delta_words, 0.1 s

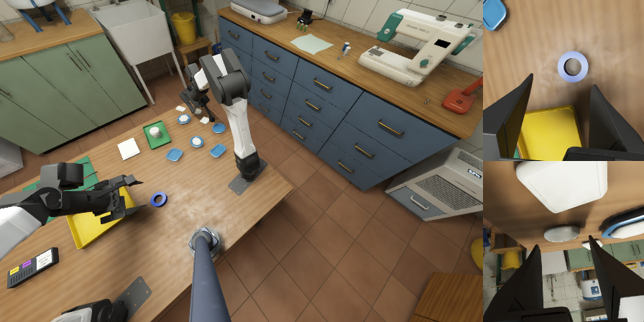R -237 605 680, -50 76 43, -66 -1 -75, 63. L -337 524 180, 24 90 36, 28 29 -91, 75. Camera 1489, 0 86 51, 100 0 0

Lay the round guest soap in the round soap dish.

R down 7 tipaway 0 close 1 L right 0
